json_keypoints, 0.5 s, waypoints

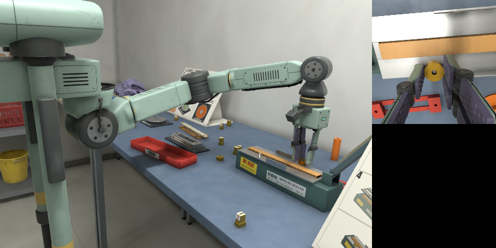R 729 -317 950, 0 0 -100, 9 100 0, 24. Base. Camera 17 -745 1246, 55 79 -27, 82 -56 2
{"arm": {"points": [728.9, -316.6, 1069.7, 726.9, -338.7, 949.8, 731.0, -294.8, 949.7]}, "base": [0.0, 0.0, 0.000]}

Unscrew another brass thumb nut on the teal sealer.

{"arm": {"points": [727.4, -316.6, 1069.8, 743.2, -325.2, 949.9, 712.9, -309.0, 949.7]}, "base": [-0.1, 0.1, 0.000]}
